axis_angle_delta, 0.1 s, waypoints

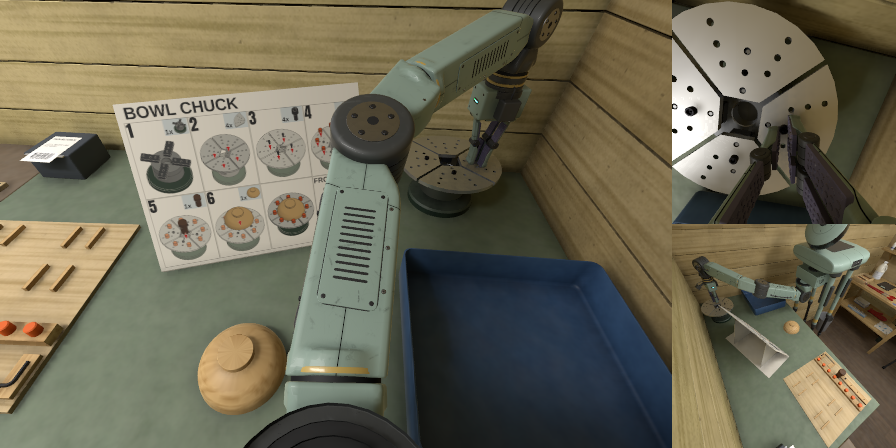R 792 -323 973, 0 0 -100, 8 -100 0, 8. Base. Head -2 45. Camera 237 -3 1331, 71 -2 -71, -3 -100 0

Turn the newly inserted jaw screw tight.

position: 0.1 0.4 0.0; rotation: 0.00 0.00 -1.00 39.4; gripper: 0.0
base: 0.0 0.0 0.0
head: -1.0 0.4
